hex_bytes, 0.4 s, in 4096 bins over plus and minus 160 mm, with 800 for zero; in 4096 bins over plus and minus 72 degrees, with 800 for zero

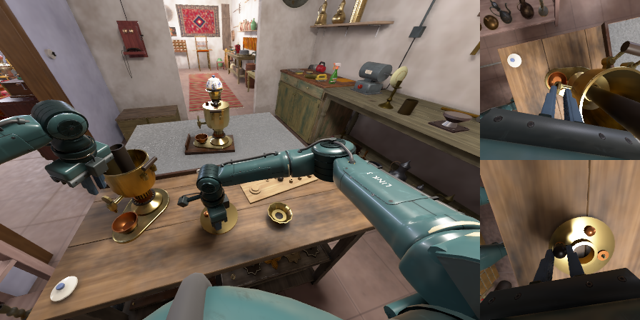R -79 506 301, 0 100 0, -40 0 92, 25. L -396 332 303, -24 97 6, 21 0 98, 15. Base. Head -14 38. Camera 551, 0 62 79, 100 0 0

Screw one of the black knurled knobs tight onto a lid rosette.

7FF7FD7ED7F67FC7EDAF2800800800800800800DD7800800800800800
